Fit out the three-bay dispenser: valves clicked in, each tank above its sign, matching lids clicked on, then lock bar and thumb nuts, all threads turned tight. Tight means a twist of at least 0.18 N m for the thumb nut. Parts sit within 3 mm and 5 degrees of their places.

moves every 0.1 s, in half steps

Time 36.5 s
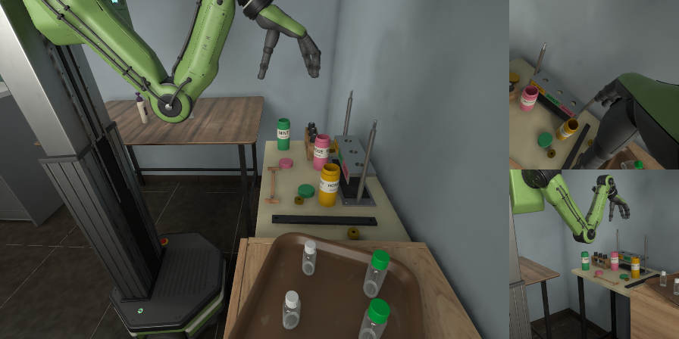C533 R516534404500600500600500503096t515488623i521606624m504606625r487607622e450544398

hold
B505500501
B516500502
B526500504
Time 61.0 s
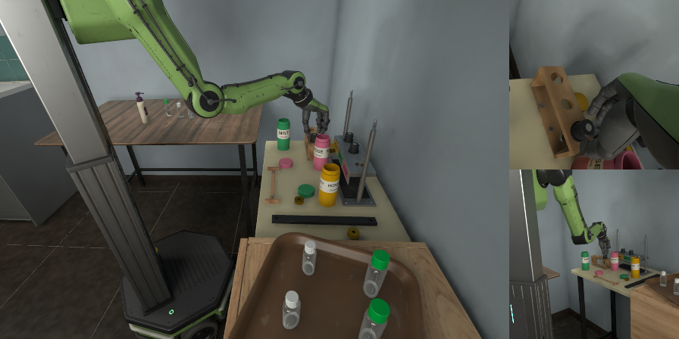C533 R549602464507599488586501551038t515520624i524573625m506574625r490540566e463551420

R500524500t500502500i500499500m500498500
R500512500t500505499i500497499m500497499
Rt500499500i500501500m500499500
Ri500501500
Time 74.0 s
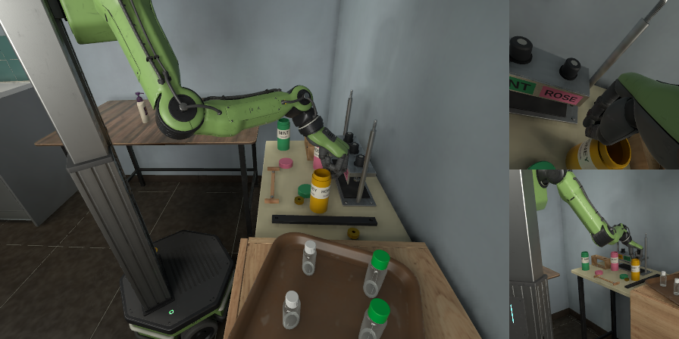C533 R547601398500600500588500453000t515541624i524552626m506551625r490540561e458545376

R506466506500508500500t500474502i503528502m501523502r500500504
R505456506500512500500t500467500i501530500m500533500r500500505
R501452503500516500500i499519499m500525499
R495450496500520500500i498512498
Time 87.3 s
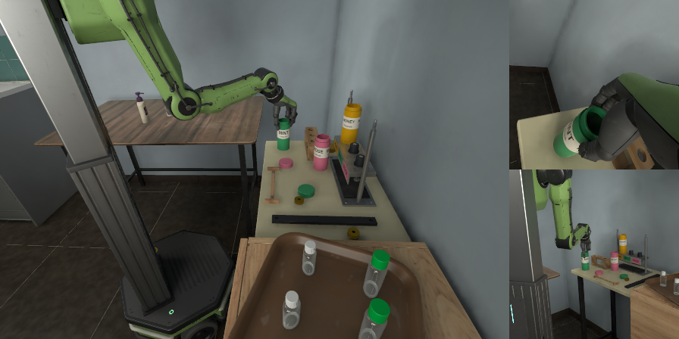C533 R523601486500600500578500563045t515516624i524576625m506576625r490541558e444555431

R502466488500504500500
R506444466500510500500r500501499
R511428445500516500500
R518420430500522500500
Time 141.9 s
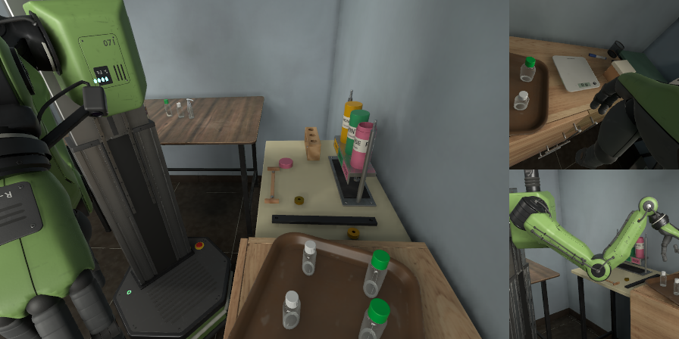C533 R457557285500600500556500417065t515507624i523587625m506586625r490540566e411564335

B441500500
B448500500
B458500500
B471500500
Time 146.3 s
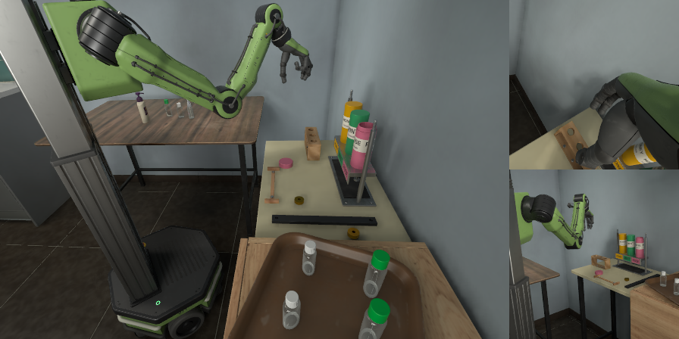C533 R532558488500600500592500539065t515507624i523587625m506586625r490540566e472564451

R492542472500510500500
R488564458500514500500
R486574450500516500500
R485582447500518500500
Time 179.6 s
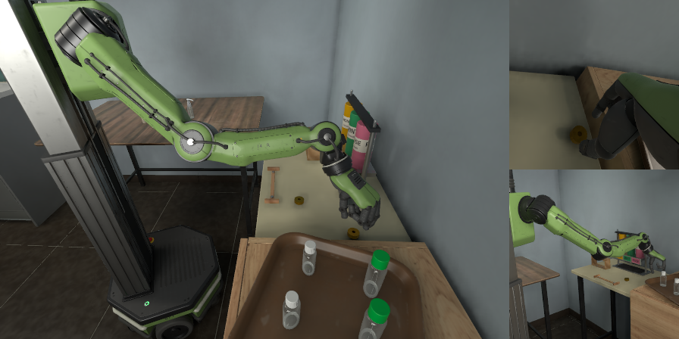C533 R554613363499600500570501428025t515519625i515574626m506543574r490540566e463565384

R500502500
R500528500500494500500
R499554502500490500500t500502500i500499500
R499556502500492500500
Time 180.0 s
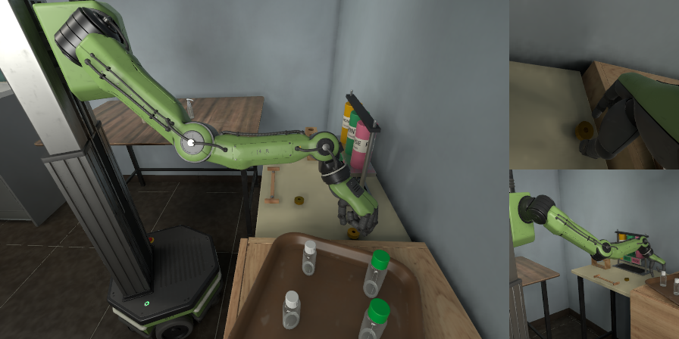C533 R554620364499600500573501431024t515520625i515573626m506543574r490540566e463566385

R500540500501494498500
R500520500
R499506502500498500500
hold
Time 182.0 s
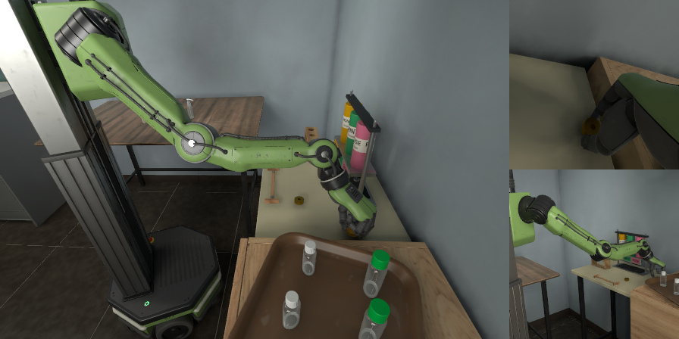C533 R554621364499600500574500432013t516527624i516564625m507544566r490541558e462566385

R503432509500508500500m500500497r500501498
R503408516500508500500
R506394521500506500500m500501498r500501499
R508390521
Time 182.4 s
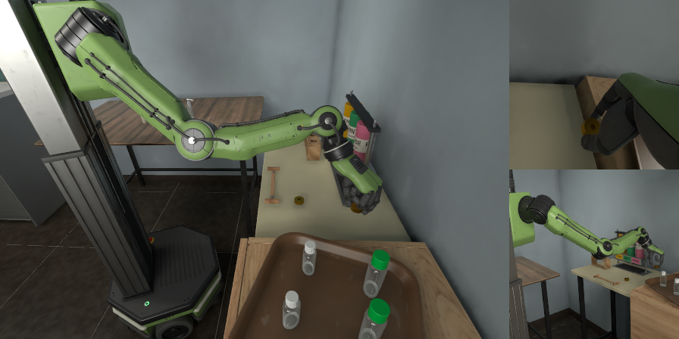C533 R555602367500600500570500429013t516527624i516564625m507544563r490542556e464564384

R511390526500498500500
R511392531500494500500
R515394534500490500500
R517396539502486501500
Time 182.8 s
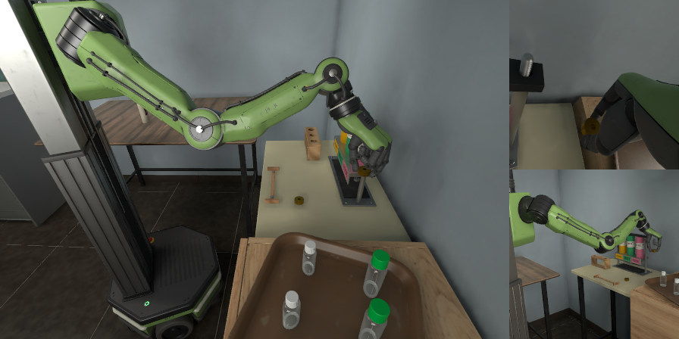C533 R558580373500600500574500432013t516527624i516564625m507545563r490542556e469558385

R520398544502482501500
R522402551500476500500
R527414561500470500500
R533428569500468500500
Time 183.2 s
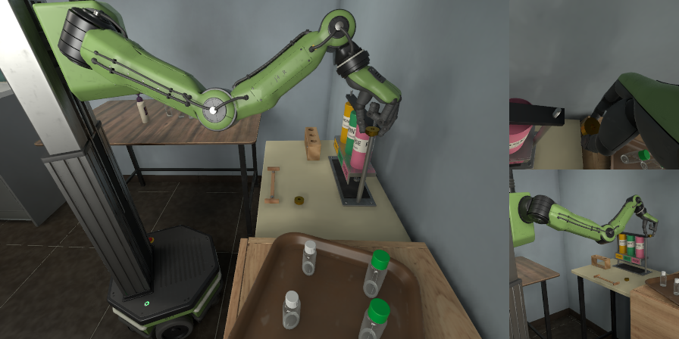C533 R563561384500600500585500447013t516527624i516564625m507545563r490542556e477549392

R536456568500470500500
R532482560500476500500
R520498538500486500500
R508498513
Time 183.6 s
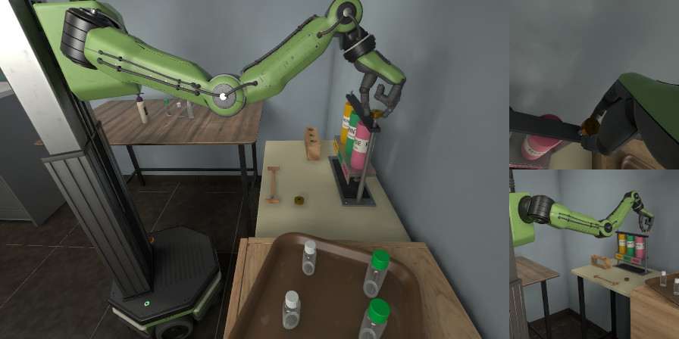C533 R569557395499600500592501460013t516527624i516564625m507545563r490542556e481543399

hold
R500498500500500500500
hold
R501504503500498500500
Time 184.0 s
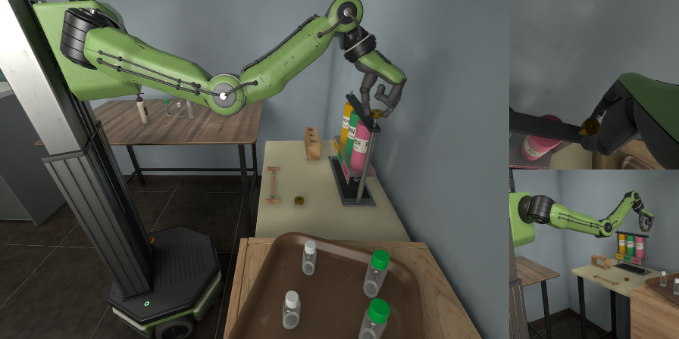C533 R569557394499600501592501460013t516527624i516564625m507545563r490542556e482543399

R501510503498498499500
R500516500
R500518500
R500518500
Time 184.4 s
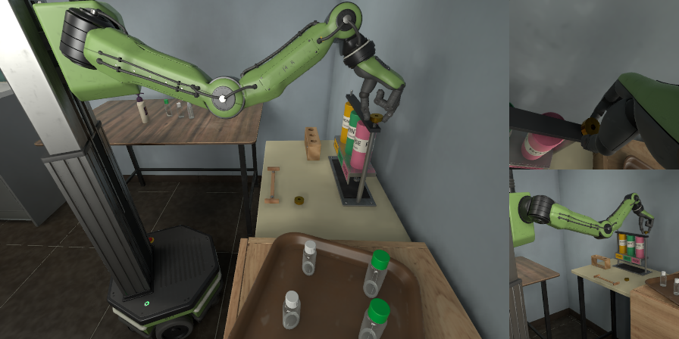C533 R569560395500600500592500461013t516527624i516564625m507545563r490542556e481544399

R499518502
hold
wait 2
R498502499t501509498i501491498r500501500
R496500501t500503499i500497499r500501500
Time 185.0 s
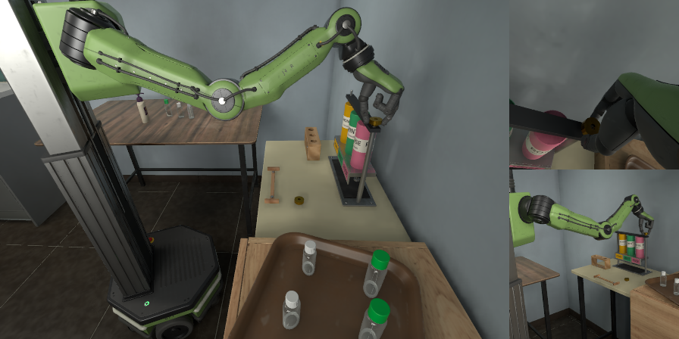C533 R569562395500600500592500461013t516527624i515565626m507545563r490543556e480546399

R491500503500502500500t500499500i500501500r500499500
R486498506t500497500i500501500r500499500
R481498509500502500500t500495500i501501499
R479496508t500495500i501500499
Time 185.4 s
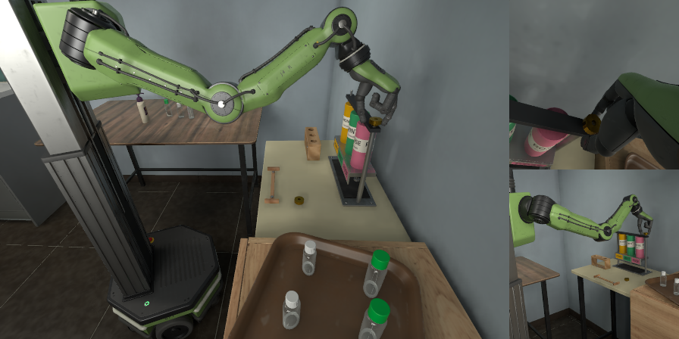C533 R567562396500600500592500460020t516525624i515574626m507545563r490542556e479548399

R476498503500506500500t500489500i501505499m500499505r500499504
R474498496502508501500t499492500i500502499m500498507r500498506
R473498494499508502500i500498499m500498507r500498506
R476498497499506502500i500494499m500500506r500499506
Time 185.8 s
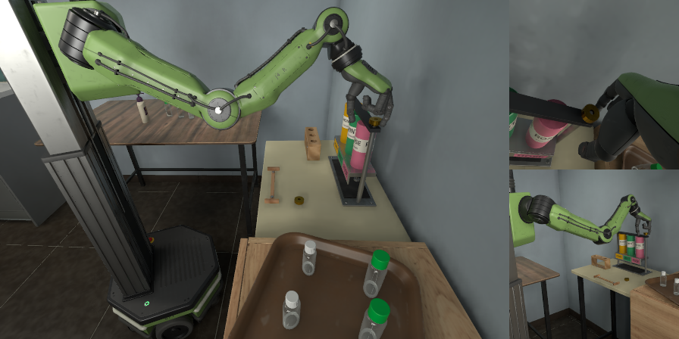C533 R562562395500600500590500456033t515516624i515585625m507543570r490540562e477551397

R480498504i500492499r500500504
R483498514i501492499m500501503
R488498519500498500500i501492500
R494498525500494500500i502492500r500500501
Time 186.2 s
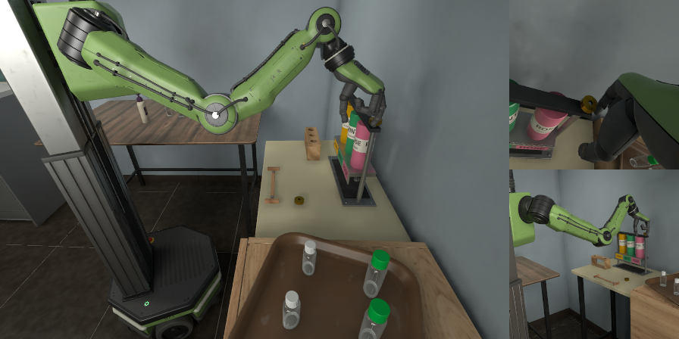C533 R559562396499600500589501455031t515515624i514579624m507544574r490540565e476553397

R502500528500492500500
R510500528500490500500
R518500524500490500500i502502501
R522502517500492500500i501506501
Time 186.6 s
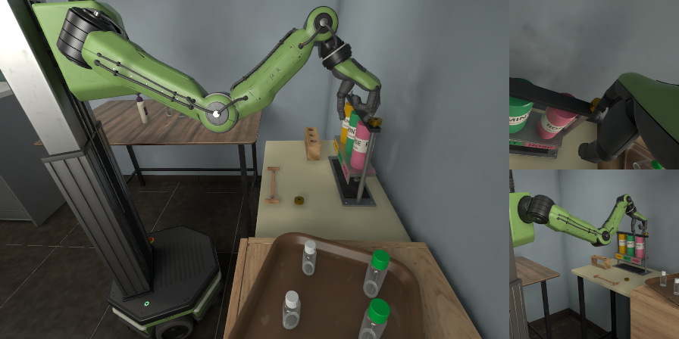C533 R559561400499600500591500459026t515515624i516569624m507544574r490540566e477553399

R523502507500494500500i500509502
R523504499i499511502
R522504490i499513502
R517504480500502500500i498515501
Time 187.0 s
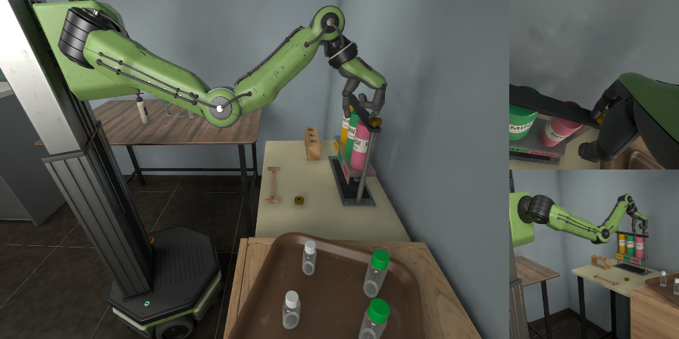C533 R563561402500600500593500463028t515515624i517573626m507544574r490540566e478551401

R507504471500506500500i498513500
R497502468500508500500
R490500472500510500500i497501500
R485498481500508500500i497497500
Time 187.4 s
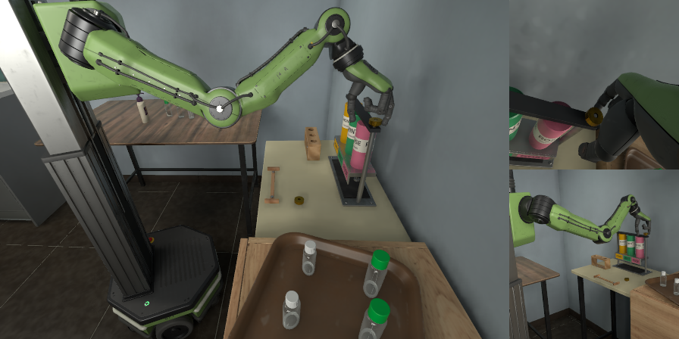C533 R564562396500600500591500458035t515515624i515587626m507544574r490540566e478550398

R483498493500506500500i498495500
R482500498500506500500i500494500
R482500503i501493500
R482500509i501493500
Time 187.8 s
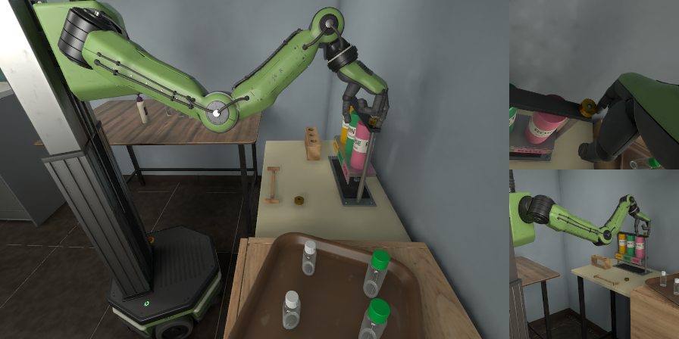C533 R560562395500600500589500454034t515515624i513583626m507544574r490540566e476552397

R488500517500498500500i502493499
R495500524500494500500i502493499
R502498528500492500500i502494499
R509500530500490500500i502497500
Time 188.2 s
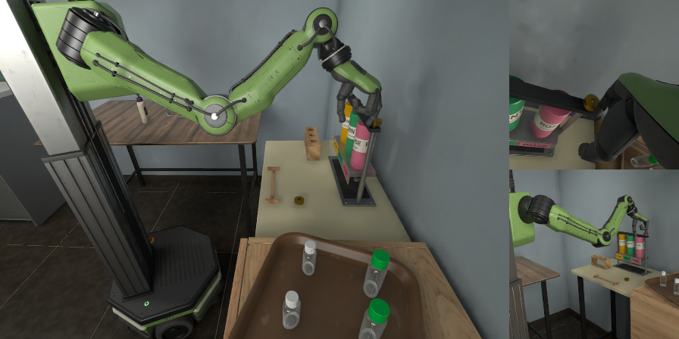C533 R558562397500600500590500456029t515515624i514574624m507544574r490540566e476554397

R520500529500490500500i502501501
R523502520500490500500i502505502
R524502505i501508502
R523504494i500509501
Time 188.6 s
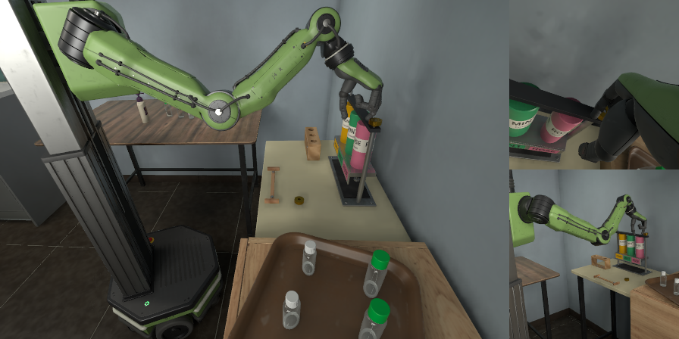C533 R561561402500600500592500462027t515515624i517570625m507544574r490540566e477552401

R521502488i499510501
R515502479500502500500i498512501
R508502473500506500500i498511500
R499502468500508500500i498510500
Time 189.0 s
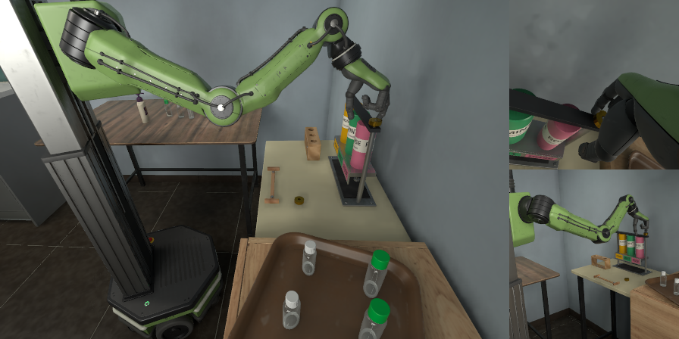C533 R565562400500600500592500461033t515515624i518582626m507544574r490540566e479550400

R491500470500508500500
R484500476500508500500i497497500
R482500490500508500500i497494500
R480500498500506500500i498493499
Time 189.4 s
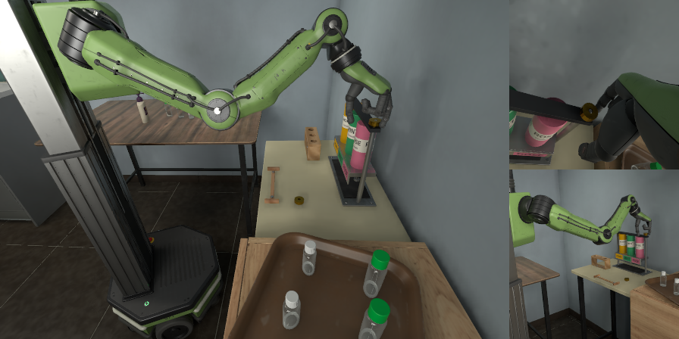C533 R562562395500600500590500456034t515515624i514585626m507544574r490540566e477551397

R482500503i500493499
R482500509i501493500
R488498517500498500500i501494500
R495498524500494500500i502494500
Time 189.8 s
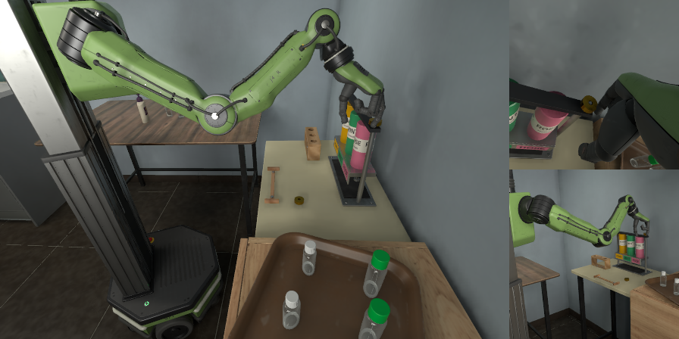C533 R559562396500600500589500455032t515515624i513580625m507544574r490540566e476554397

R502500526500492500500i502495500
R510500528500490500500
R519500527500490500500i502502501
R523502520500492500500i501506501
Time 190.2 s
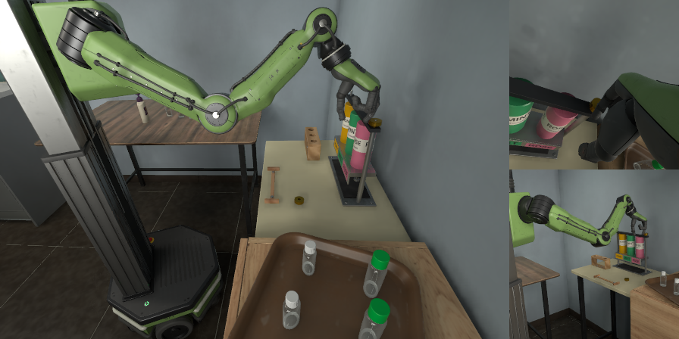C533 R559562400500600500591500459027t515515624i515570624m507544574r490540566e476554399

R525504508500494500500i501508501
R524504497i500510501
R521504488i499512501
R515504479499502502500i498513501
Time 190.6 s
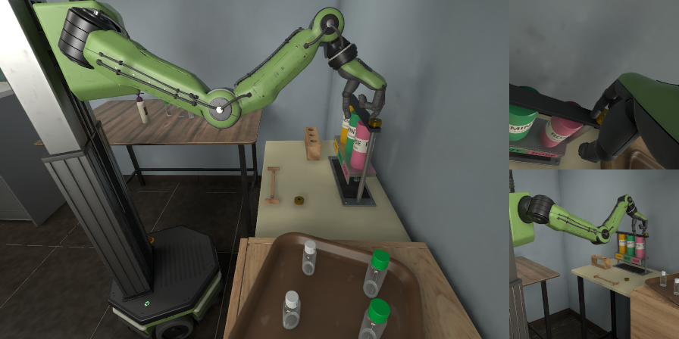C533 R563562402500600500593500462028t515515624i517573625m507544574r490540566e478551401

R507502471499506502500i498512500
R499502468500508500500i498509500
R497500476
R497500491i497497500
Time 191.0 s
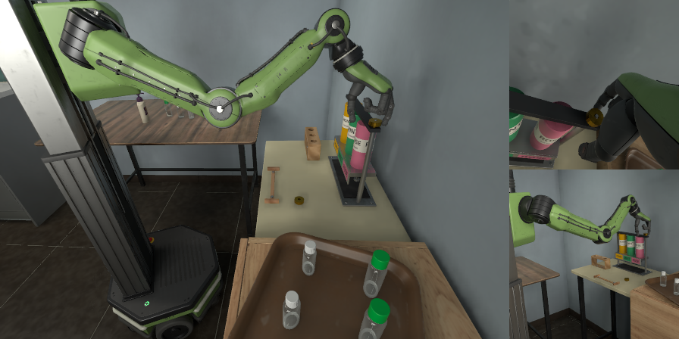C533 R564562397500600500591500459035t515515624i516587625m507544574r490540566e478550399

R499498502i498495500
Ri498493500
Ri500492500
R497500497i501491500
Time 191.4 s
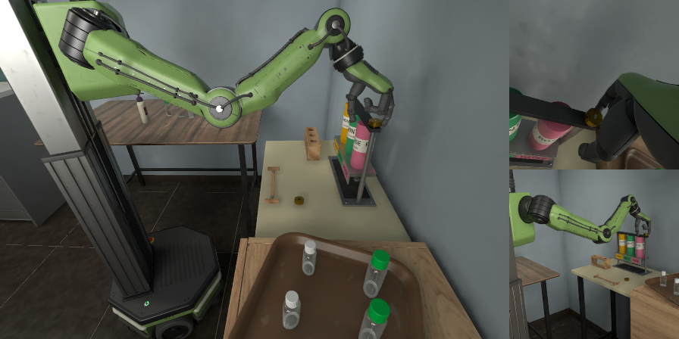C533 R564562397500600500591500459034t515515624i513585625m507544574r490540566e478550399

R492500493500504500500i501490500
R489500488500506500500i501489500
R486500483499508502500i501488500
R482498484500508500500i502489499
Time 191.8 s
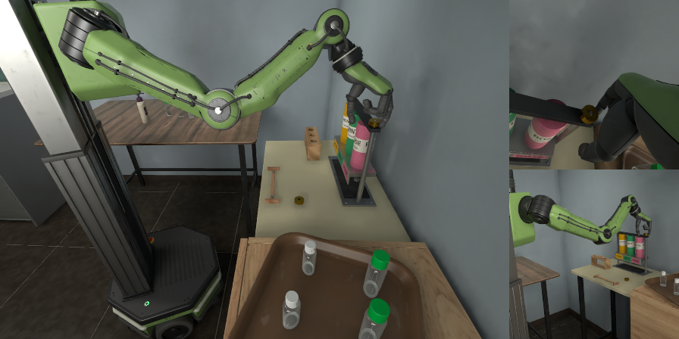C533 R563562394500600500590500456032t515515624i514580626m507544574r490540566e477551397

R476498488500508500500i502491499
R473498500500506500500
R469500513i500503500
R478500524500498500500i499506500
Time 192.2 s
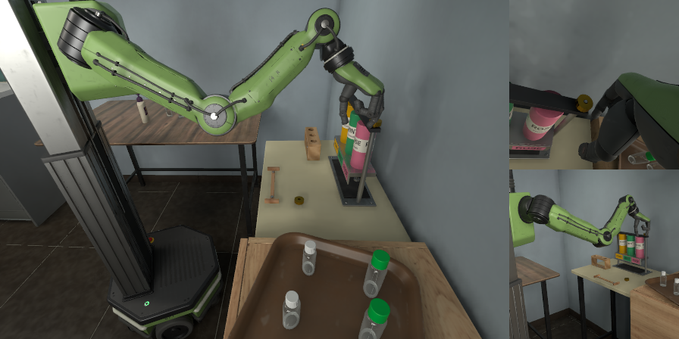C533 R557562394500600500588500452028t515515624i515572625m507544574r490540566e475554395

R496500528500492500500
R510500522499490502500
R519500514499492502500
R519500512500494500500i501503501
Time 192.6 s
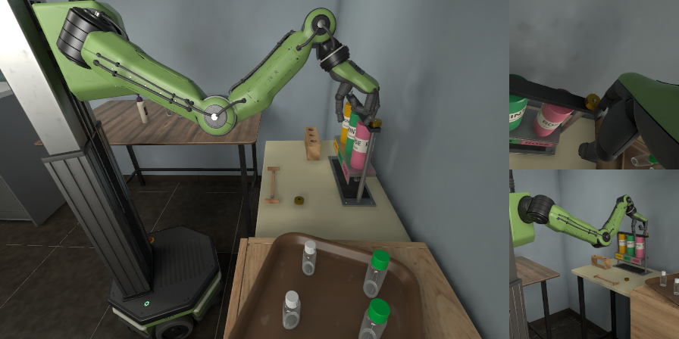C533 R557562398499600500590501456028t515515624i514573624m507544574r490540566e476554397

R519500519500492500500i501506501
R518502522500492500500i501509502
R518502524500492500500i501512502
R518506524500490500500i501514502
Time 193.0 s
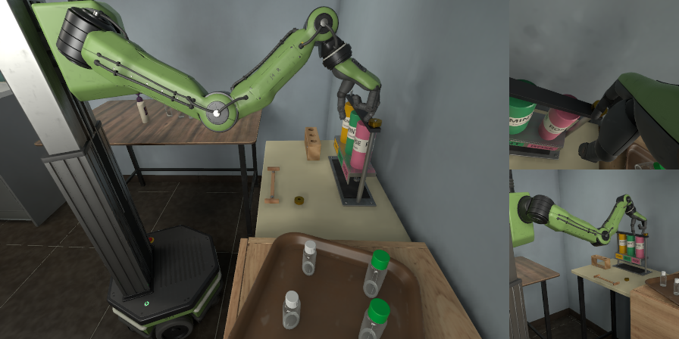C533 R560561401500600500592500461028t515515624i515572625m507544574r490540566e477553400

R517504520500490500500i501513501
R520502508i500510500
R525498495i499498499
R529498482i499494499
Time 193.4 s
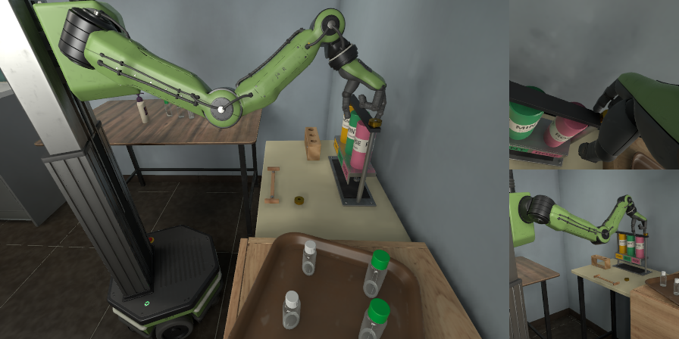C533 R564562403499600500594501465034t515515624i516584626m507544574r490540566e479551402

R528500471500504500500
R519500472
hold
hold
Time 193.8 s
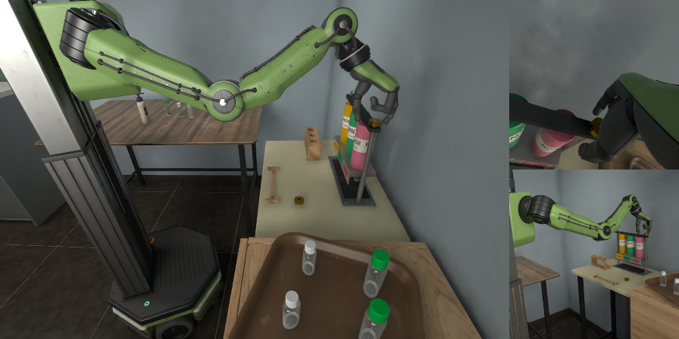C533 R568562398499600500593501463031t515515624i515579625m507544574r490540566e480547401

hold
R500500500
R500502500496494501500t500504500i500495500
R498502499489484503500
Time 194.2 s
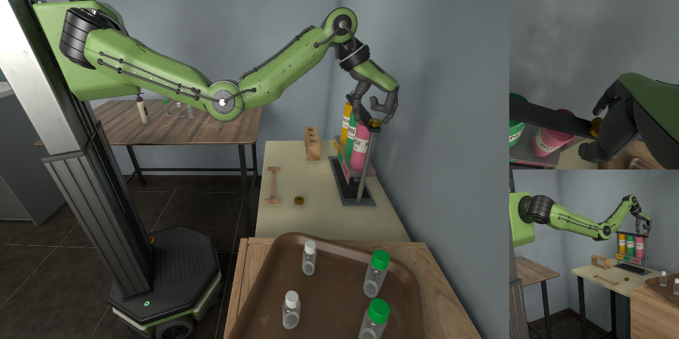C533 R568562398499600499593500464030t515516624i515578625m507544574r490540566e480547401

R497502501484476503500t500504500i500495500
R500500500482474505500t500503500i500496500
R501502498482474505500t501516497i502484497m500500498r500500498
R501502496482474505500t500504499i500495499m499500500r500500499
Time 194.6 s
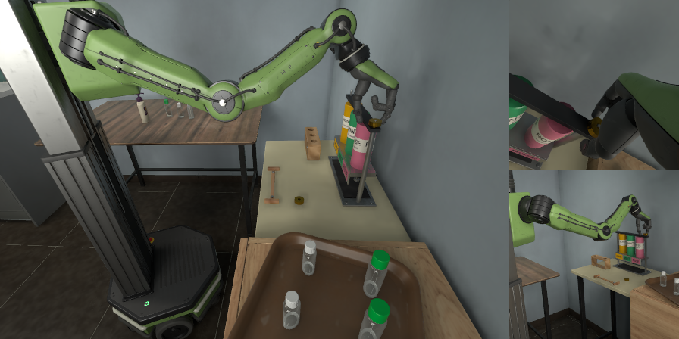C533 R568562398497599486598500482019t515523624i515570625m507544574r490540566e480547401

R501502496482474503500t500498500i500503500r500500501
R499502496481474500500t500492502i499505501m500500501r500500501
R500502494481474500500i499505501
R502502494481476500500i500501500
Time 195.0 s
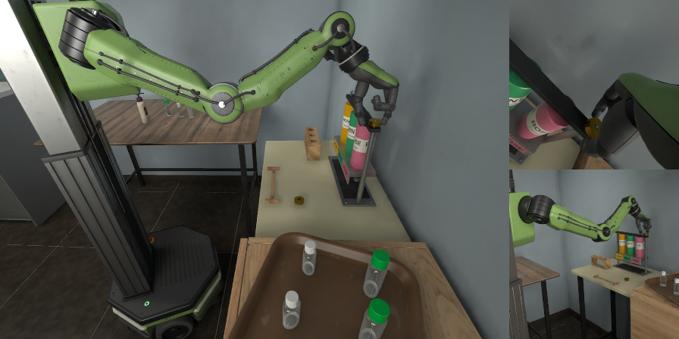C533 R568563396500596472600500501023t515521624i515573626m506544574r490540566e479548401

R501502496485482500500
R501502498492490500500i500499500
hold
hold
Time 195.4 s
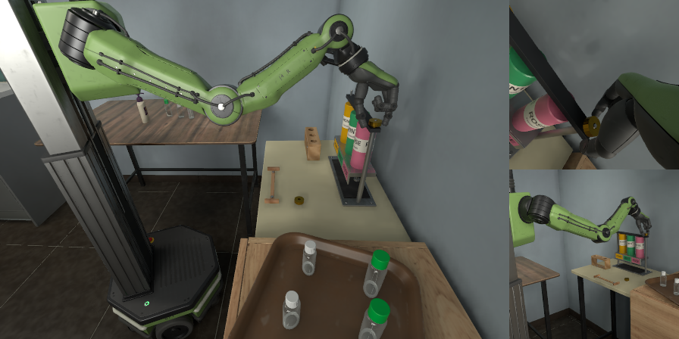C533 R568563395503594466600501509023t515520625i515573626m506544574r490540566e479549401

hold
Rt500506500i500495500
R500498500
R501498498498498499500t500506500i500494500
Rt500505500i500494500
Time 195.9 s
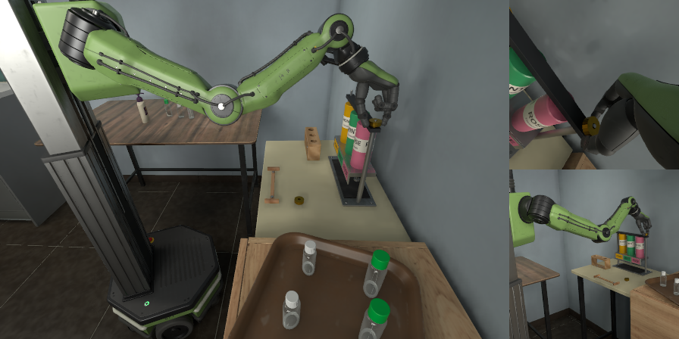C533 R569563395503594466600500510015t515526625i515569626m506544574r490540566e479549401

R498500499500502500500t500505500i500494500
R498500499504506501500t500501499i500497499
R501500498510514501500t501517495i503481494m500500499r500500499
R501500498516524501500t503532487i506466485m500500497r500500497
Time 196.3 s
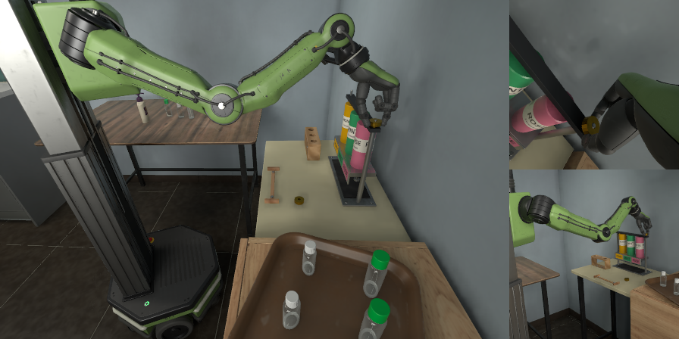C533 R569563395501595468600501505012t515528624i515566626m506544574r490540566e479548401

R501498498521530498500t506543478i509457476
R499498497521530498500m500500497r500500497
R498498499521530498500m500500497r500500497
R498498499522532496500t510542478m500500497
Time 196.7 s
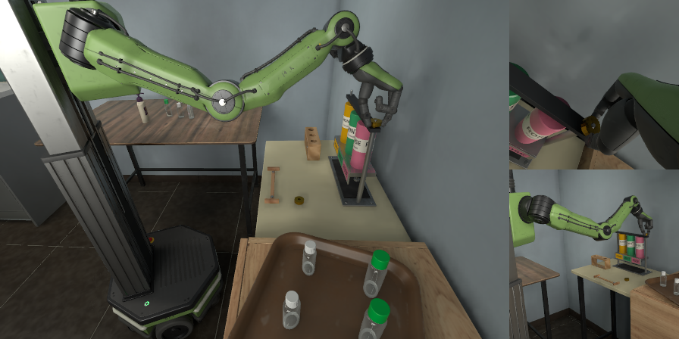C533 R569563395497599484599500484009t510530624i515565625m507544570r490540562e480546400

R499498497521532494500m500500497r500500497
R497498497521532494500
R497498497521532494500t514542478m500500497r500501497
R497498497519534491500
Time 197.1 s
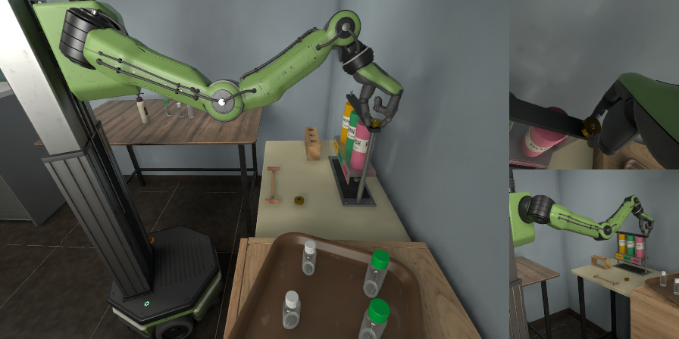C533 R569563395499600499592500462008t507531623i516564625m507544567r490540559e480546399

R496498499519532491500t517542478m500500497r500501498
R496498499518532489500
R496498499513524492500t510523493i503477492m500500499
R497500501508512496500t501500500i500499500m500500501r500500501
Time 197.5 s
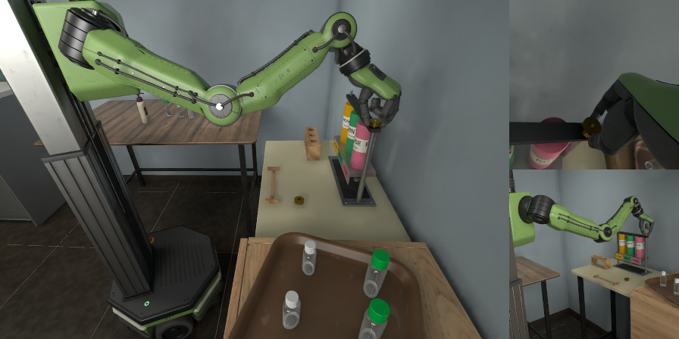C533 R569563394507599511582500443008t506531623i516564625m507544564r490541557e479548398

R497500501t501498500i500501500
Rt501497500i500502500
R498500499t502497500i500502500m500500501
R498500499500500500500t503490500i500507499m500500503r500499502
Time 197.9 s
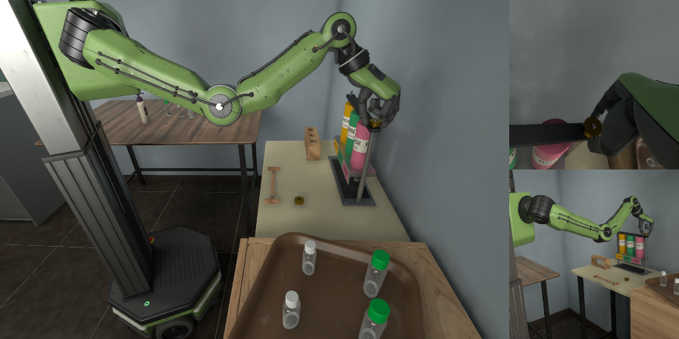C533 R569563395508599512581500442014t506528623i516568626m507544565r490541558e479548398

Rt506492501i500509500m500500506r500499505
Rt506495501i499506500m500500506r500499506
Rt505499501i499500500m500500505r500500505
Ri500497500m500500503r500500503
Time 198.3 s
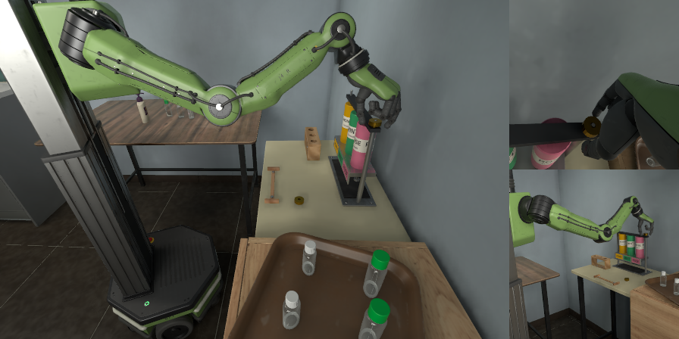C533 R568563395508599512581500442025t513520624i515575625m507544572r490540564e479549398

R502500501495492503500t502501500r500500502
R502498501487480507500i500499500m499500501
R501498503482472509500
R501500504480468511500m500500501
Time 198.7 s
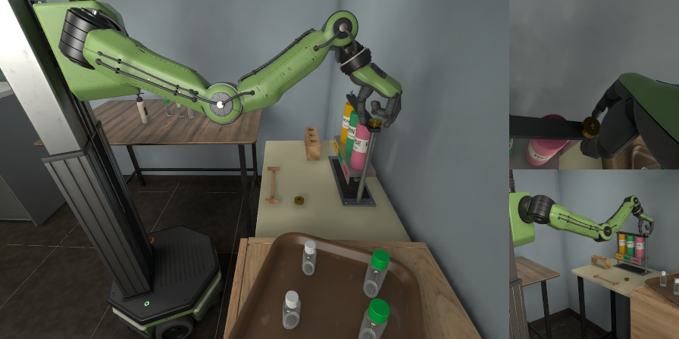C533 R569563395503600505588500452023t514521624i515573625m506544574r490540566e479547399

R501500504480466511500
R501500504479466508500
R501500504479466506500
R501500504479466506500
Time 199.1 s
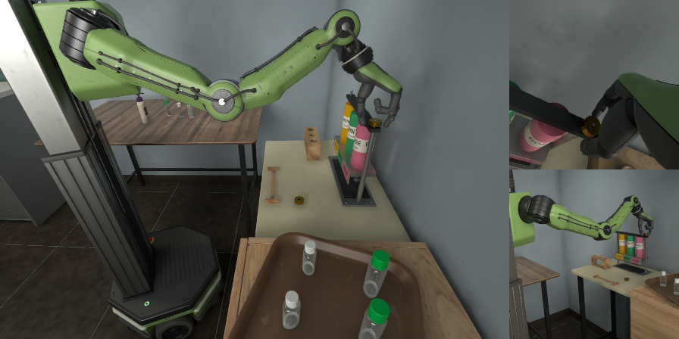C533 R568563395497599490597500475023t515521624i515573625m506544574r490540566e480546400

R501500504480468504500
R499500504479468502500
R499502504477468501500
R499500504477468499500
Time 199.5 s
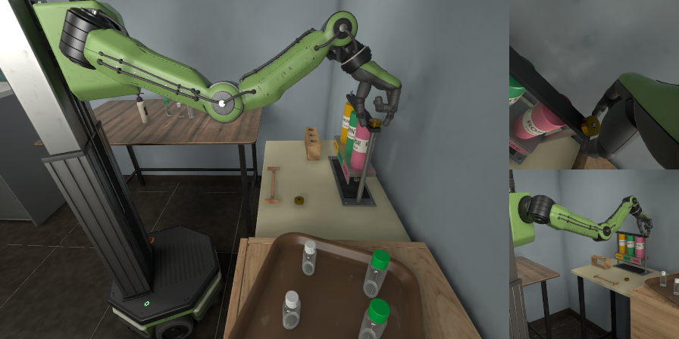C533 R568563395499596473600500498023t515521624i515573625m506544574r490540566e480548401

R499500504482476498500t500504500i500496500
R499500502490488499500
R500500500497496501500t500504500i500495500
Rt500504500i500495500
